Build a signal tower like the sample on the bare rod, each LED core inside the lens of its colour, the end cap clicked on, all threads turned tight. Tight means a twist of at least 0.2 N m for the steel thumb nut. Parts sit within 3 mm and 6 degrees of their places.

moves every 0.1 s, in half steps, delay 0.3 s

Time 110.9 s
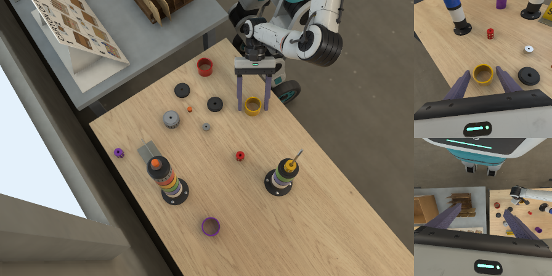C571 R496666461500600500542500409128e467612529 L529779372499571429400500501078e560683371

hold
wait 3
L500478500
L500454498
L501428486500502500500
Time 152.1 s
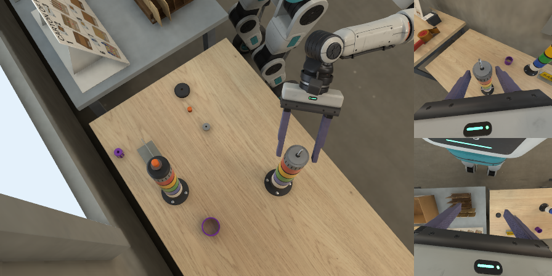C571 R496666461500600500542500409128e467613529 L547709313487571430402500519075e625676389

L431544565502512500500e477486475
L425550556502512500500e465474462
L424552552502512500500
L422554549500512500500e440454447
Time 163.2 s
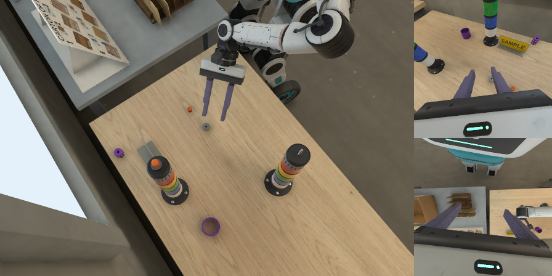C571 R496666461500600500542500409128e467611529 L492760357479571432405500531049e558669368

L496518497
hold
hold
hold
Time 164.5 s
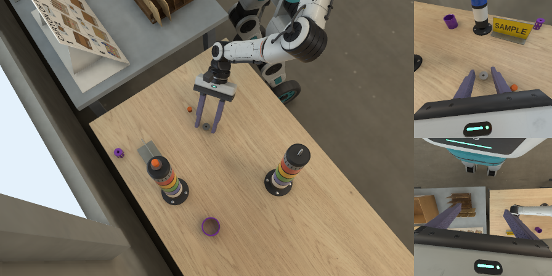C571 R496666461500600500542500409128e467612529 L487779354476571434406500535049e550678372

hold
hold
hold
hold
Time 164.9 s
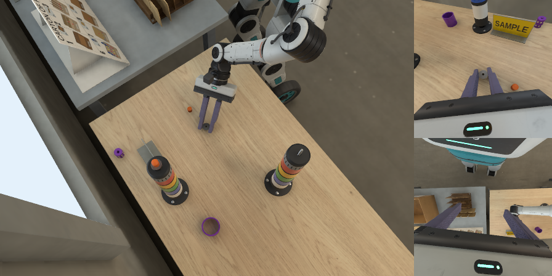C571 R496666461500600500542500409128e467612529 L488780354476571434406500535026e550679372

L500478500
L502452498e515470489
L510424490e532452482
L522408482498498500500e551448480
L534404474500496500500e569450482
L544406466500494500500
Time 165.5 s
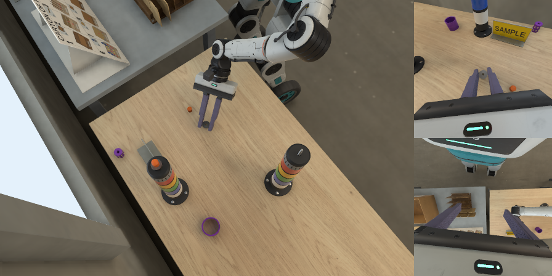C571 R496666461500600500542500409128e467612529 L488773354475571434406500535026e551676371

L547408463
L549410461498496500500
L551412460498494500500
L551414460500494500500
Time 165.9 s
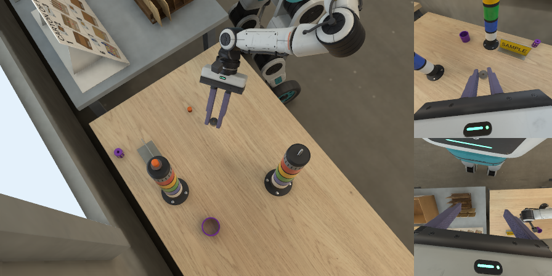C571 R496666461500600500542500409128e467612529 L496752348477571434405500532026e566665367

L551414460500494500500
L551412460498494500500
L551410460498494500500
L549412461498494500500
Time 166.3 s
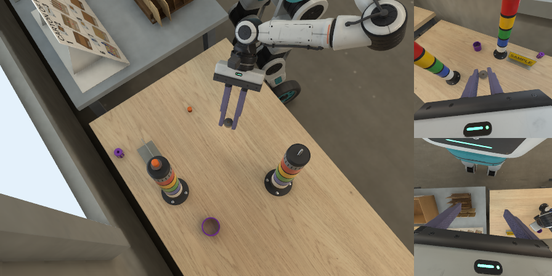C571 R496666461500600500542500409128e467612529 L508731338480571433404500529026e592661369

L549412461e550516525
L551414460500496500500e542522523
L554416456500494500500e533522519
L557420451498494500500
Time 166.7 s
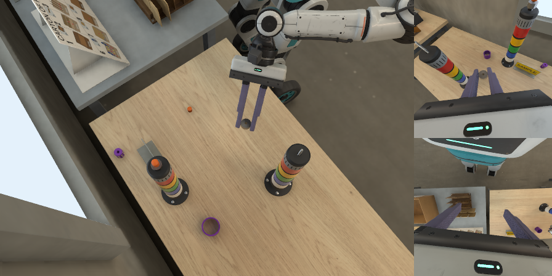C571 R496666461500600500542500409128e467612529 L518714331482571432403500525026e604662373

L560426447498494498500
L562434445
L565450444500496500500
L562466445
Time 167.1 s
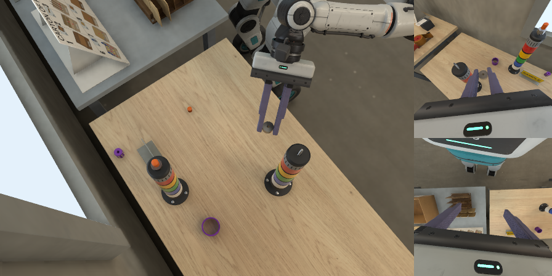C571 R496666461500600500542500409128e467612529 L532694319485571431402500522026e613667378

L549484459498496500500
L532496474
L515500487
hold
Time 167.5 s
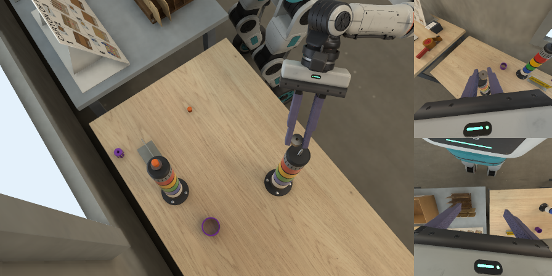C571 R496666461500600500542500409128e467612529 L544686308486571431402500520026e617669381

hold
hold
L498512502
L498522502e502510502
L500526500
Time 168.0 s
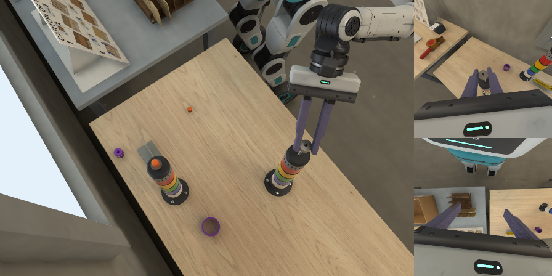C571 R496666461500600500542500409128e467612529 L546686307487571431402500519026e618670381

L500524500
L500530500
L500534500
L500530500
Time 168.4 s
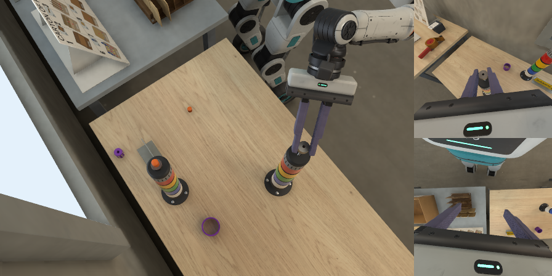C571 R496666461500600500542500409128e467612529 L546690307487571431402500519026e619671382

L500520502500500500518
L500510502
L500504500
hold
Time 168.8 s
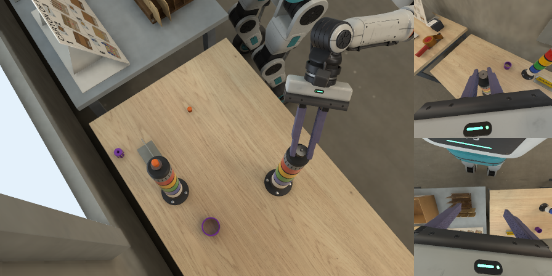C571 R496666461500600500542500409128e467612529 L546696307487571430402500519026e620672384

hold
hold
L500500500
hold
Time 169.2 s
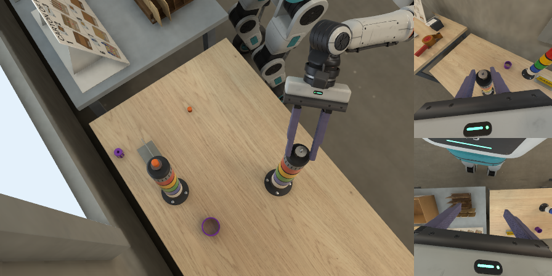C571 R496666461500600500542500409128e467612529 L546698307487571431402500519044e620672384

hold
L500502500513500499500
L502504502526500495500
L501504504534500493500
L499504504536500493500
L499504504538500494500
L501502504536500493500
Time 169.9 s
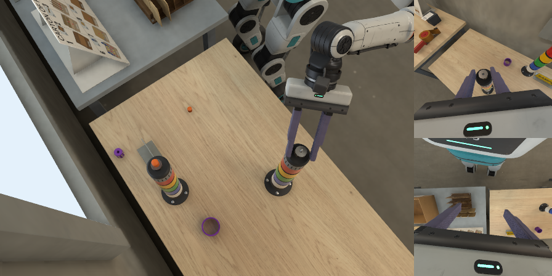C571 R496666461500600500542500409128e467612529 L546698307489579440402500519044e616668380

L501502504536500493500
L501502504536500493500
L501500504536500493500
L501500504536500493500
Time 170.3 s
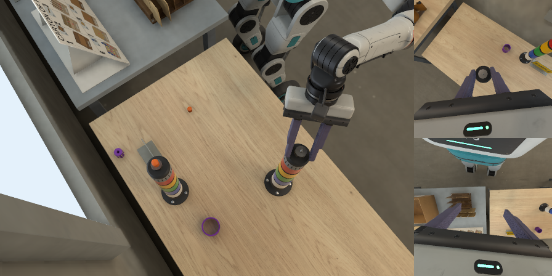C571 R496666461500600500542500409128e467612529 L546699308492592461402500519044e608664375

L501500504530500492500
L501500504524492495500e451470490
L502500502513454499500
L502500500504414501500
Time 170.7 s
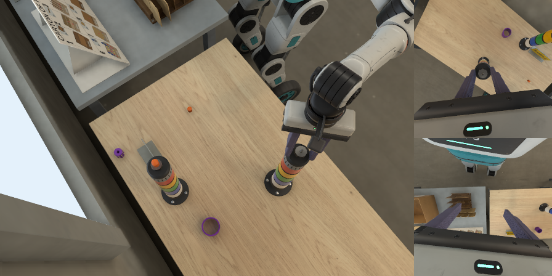C571 R496666461500600500542500409128e467612529 L546699309498600492402499519044e592655369

L502502498500396500500
L500500498500394500500
L500500500500394500500
L500500500500394500500
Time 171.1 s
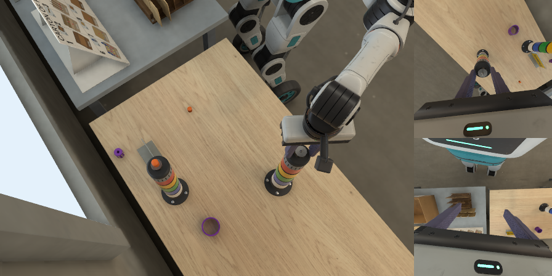C571 R496666461500600500542500409128e467612529 L547699310500600500403500476044e588653368

L500500500500394500500
L500500500500394500500
L500500500500394500500
L500500500500392500500e496494497
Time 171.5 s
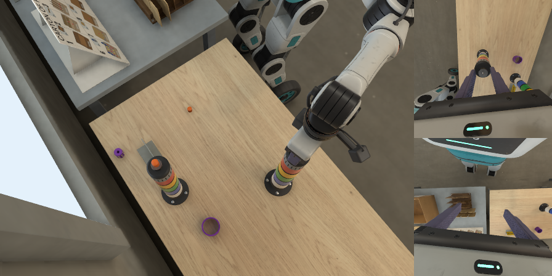C571 R496666461500600500542500409128e467612529 L547699309500600500441500419044e588653368

L500500500500392500500
L500498500500402500500
L500500500502438500500
hold
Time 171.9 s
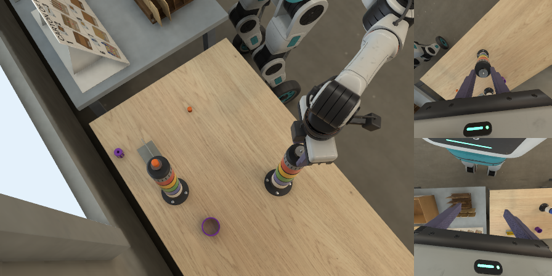C571 R496666461500600500542500409128e467612529 L547699309500600500527500404044e588653368

hold
L500500500
L500500500500500500460
L500500500500500500460
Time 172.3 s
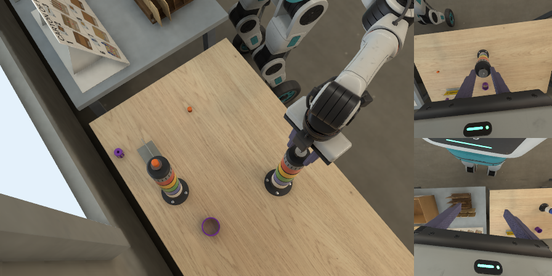C571 R496666461500600500542500409128e467612529 L547699309500600500561500420044e588653368

L500500500500500500460
hold
L500500500500500500463
hold
L500500500500508500500
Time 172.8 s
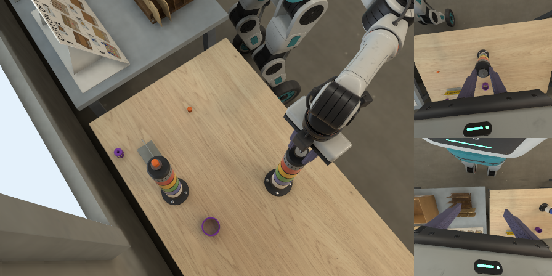C571 R496666461500600500542500409128e467612529 L547699309500600500561500420027e588653368

L500500500500546500500
L500500500500586500500
L500500500500606500500
L498500500500610500500
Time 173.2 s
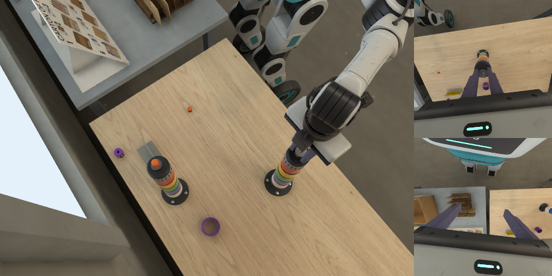C571 R496666461500600500542500409128e467612529 L547699309500600500548500412026e588653368

L498500500500608500500
L500500500500608500500e504494503
L500500500500610500500
L500500500500610500500
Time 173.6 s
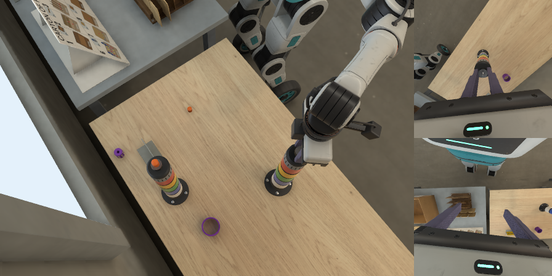C571 R496666461500600500542500409128e467612529 L547699309500600500480500402026e588653368

L498500500500610500500
L498500500500610500500
L498500500500610502500
L498500500500610500500
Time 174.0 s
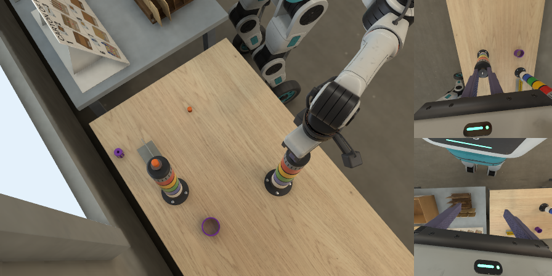C571 R496666461500600500542500409128e467612529 L547699309500600500410500457026e588653368

L498500500500610500500
L498500500500608500500
L498500500500608500500
L498500500500610500500e504494503
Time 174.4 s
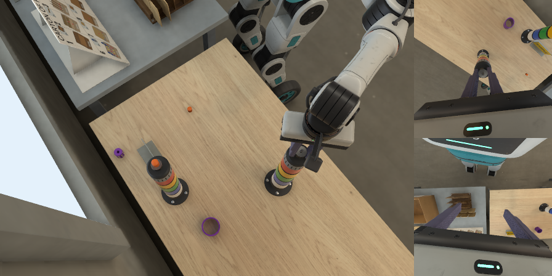C571 R496666461500600500542500409128e467612529 L547699309500600500407500537026e588653368

L498500500500610500500
L498500500500610500500
L498500500500610500500
L498500500500610500500
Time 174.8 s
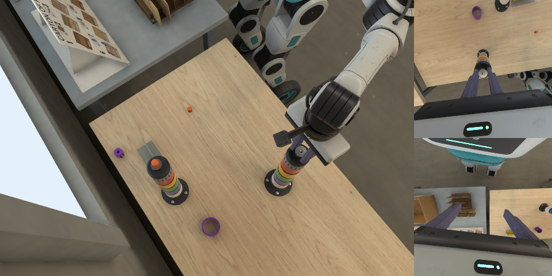C571 R496666461500600500542500409128e467612529 L547699309500600500463500593026e588652368

L498500500500610500500
L498500500500610500500
L498500500500608500500
L498500500500608500500
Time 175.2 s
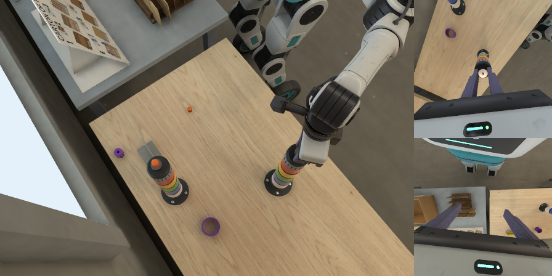C571 R496666461500600500542500409128e467612529 L547699309500600500544500590026e588653368

L498500500500610500500
L498500500500610500500
L498500500500610500500e498494500
L500500500500602500500
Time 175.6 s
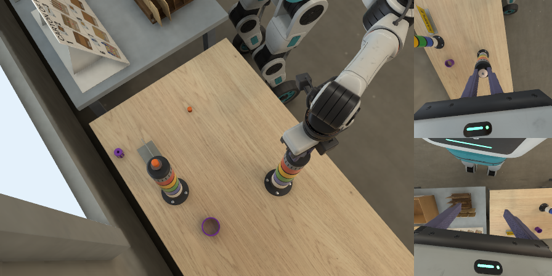C571 R496666461500600500542500409128e467612529 L547699309500600500592500539026e588653368

L500500500500564500500
hold
hold
L498500500500500500500
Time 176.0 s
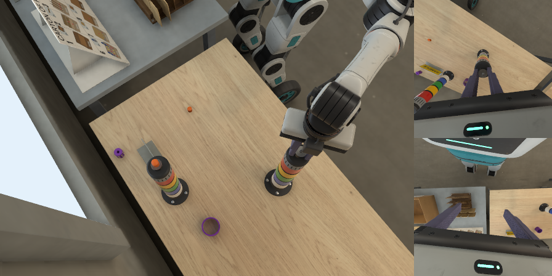C571 R496666461500600500542500409128e467612529 L547699309500600500593500463026e588652368

hold
L500500500500500500512
hold
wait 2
L500500500500492500500
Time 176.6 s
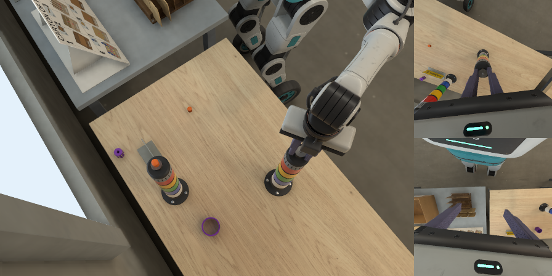C571 R496666461500600500542500409128e467612529 L547699309500600500592500461026e588652368

L500500500500454500500
L500500500500414500500
L500500500500396500500
L500500500500392500500
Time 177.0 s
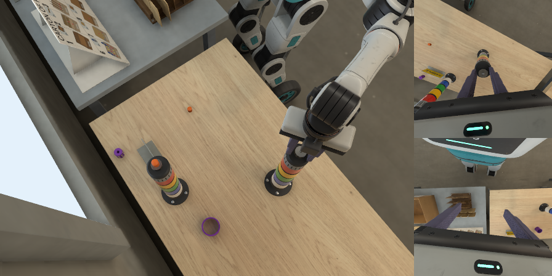C571 R496666461500600500542500409128e467612529 L547699309500600500597500475038e588653368

L500500500500390500500
L500500500500390500500e502494502
L500500500500390500500
L500500500500390500500
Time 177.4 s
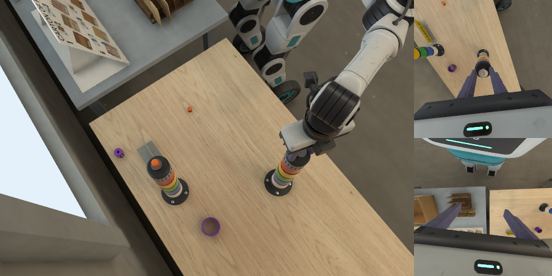C571 R496666461500600500542500409128e467612529 L547699309500600500585500552038e588653368

L500502502502392500500
L500500500500392502500
L500498500500390502500
L500500500500390500500
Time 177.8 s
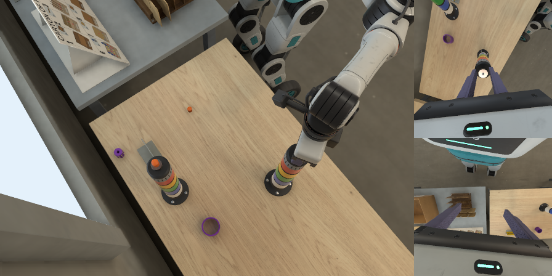C571 R496666461500600500542500409128e467612529 L547699309501600500529500596038e588652368

L500500500500390500500
L500500500500390500500
L500500500500392500500
L500500500500392500500e500494500
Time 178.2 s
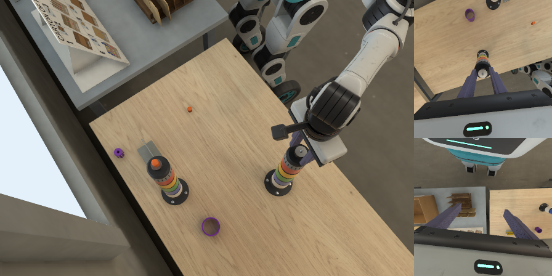C571 R496666461500600500542500409128e467612529 L547699309500600500450500587038e588653368

L500500500500390500500
L500500500500390500500
L500502500500392500500
L500500500500392500500
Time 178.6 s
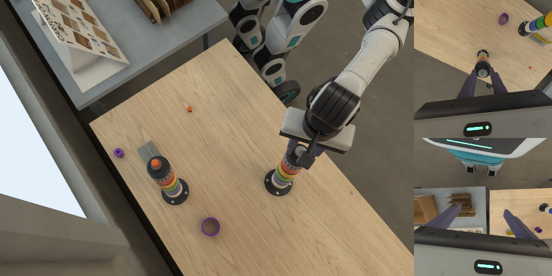C571 R496666461500600500542500409128e467612529 L547699309500600500403500522038e588653368

L500500500500390500500
L500500500500390500500
L500500500500390500500
L500500500500390500500
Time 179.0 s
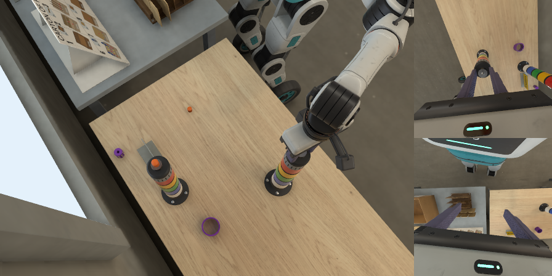C571 R496666461500600500542500409128e467612529 L547699309500600500424500436038e588653368

L500500500500392500500e500494500
L500500500500392500500
L500500500500390500500
L500500500500398500500
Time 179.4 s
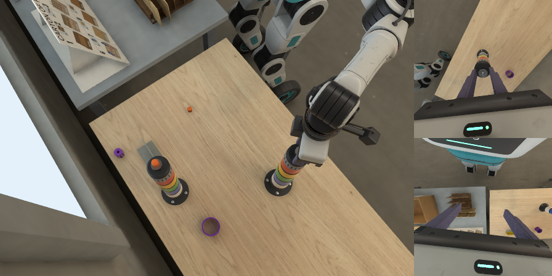C571 R496666461500600500542500409128e467612529 L547699309500600500495500400038e588653368

L500500500500436500500
hold
L500500500
L500500500500500502462
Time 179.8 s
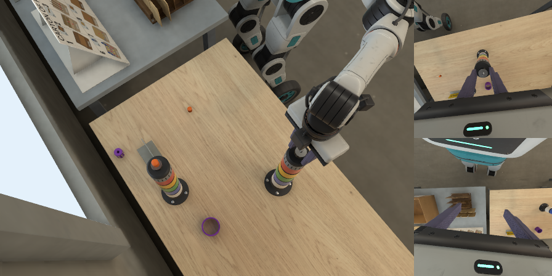C571 R496666461500600500542500409128e467612529 L547699309500600500557499418038e588653368

hold
hold
hold
hold
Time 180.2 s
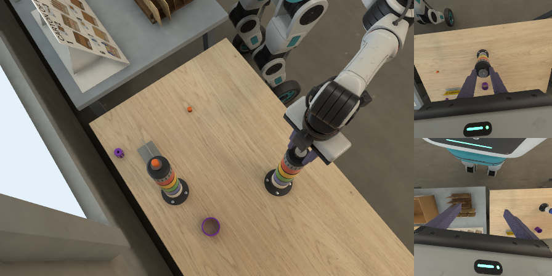C571 R496666461500600500542500409128e467612529 L547699309500600499561500420038e589653368

hold
L500500500500508500500
L500500500500546500500
L500500500500586498500
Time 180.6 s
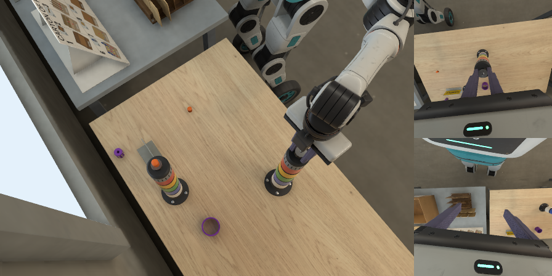C571 R496666461500600500542500409128e467612529 L547699309500600499561500420026e589653368

L500500500500606498500
L500500500500610500500
L500500500500610500500
L500500500500608500500
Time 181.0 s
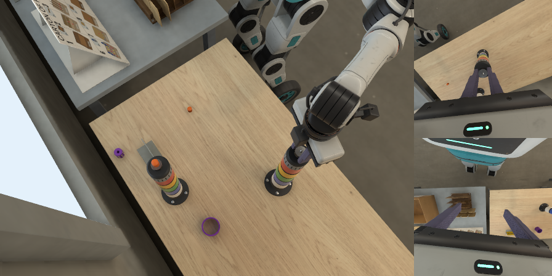C571 R496666461500600500542500409128e467612529 L547699309500600500511500401026e588653368

L500500500500608500500e502494502
L500500500500610500500
L500500500500610500500
L500500500500610500500
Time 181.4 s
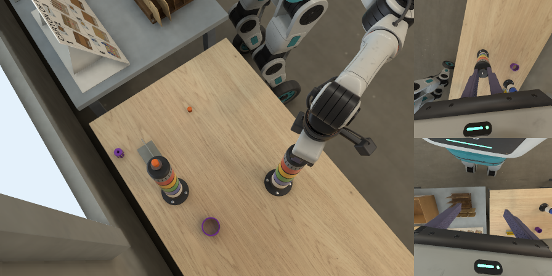C571 R496666461500600500542500409128e467612529 L547699309500600500443500418026e588653368

L498500500500610500500
L498500500500610500500
L498500500500610500500
L498500500500608500500
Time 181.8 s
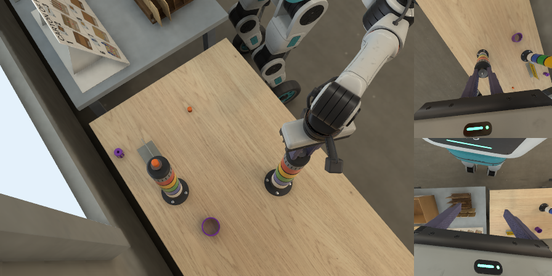C571 R496666461500600500542500409128e467612529 L547699309500600500400500496026e588653368

L498500500500608500500
L498500500500610500500e502494502
L498500500500610500500
L498500500500610500500
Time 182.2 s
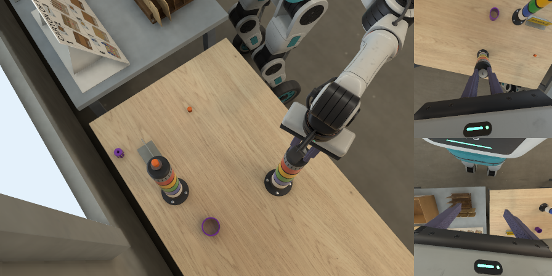C571 R496666461500600500542500409128e467612529 L547699309500600500429500570026e588653368

L498500500500610500500
L498500500500610500500
L498500500500610502500
L498500500500610502500
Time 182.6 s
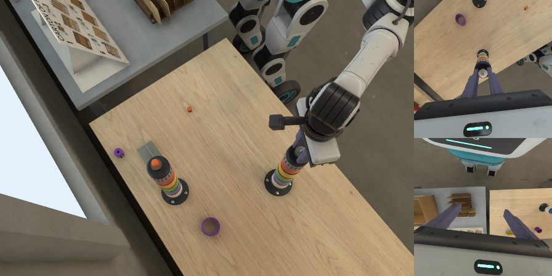C571 R496666461500600500542500409128e467612529 L547699309500600500504500600026e588652368

L498500500500610500500
L498500500500608500500
L498500500500608500500
L498500500500610500500e502494502
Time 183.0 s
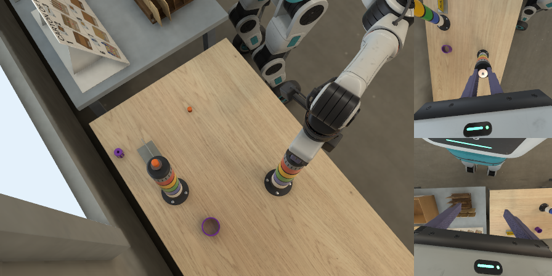C571 R496666461500600500542500409128e467612529 L547699309500600500576500565026e588653368

L498500500500610500500
L498500500500602500500
L500500500500564500500
L500500500500524500500
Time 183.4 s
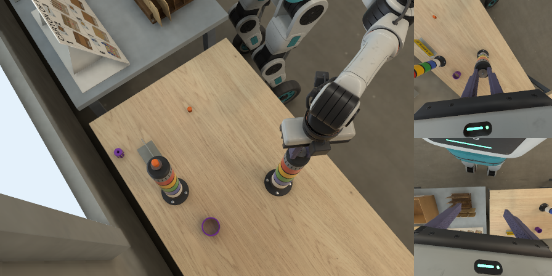C571 R496666461500600500542500409128e467612529 L547699309500600500600500499026e588652368

hold
hold
L498500500500498500512
hold
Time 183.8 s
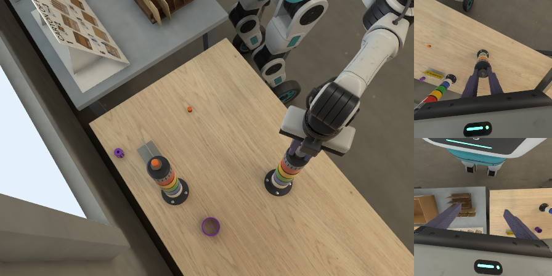C571 R496666461500600500542500409128e467612529 L547699309500600500592500461026e588652368

hold
hold
hold
L502500500500500500500
L502500500500492500500
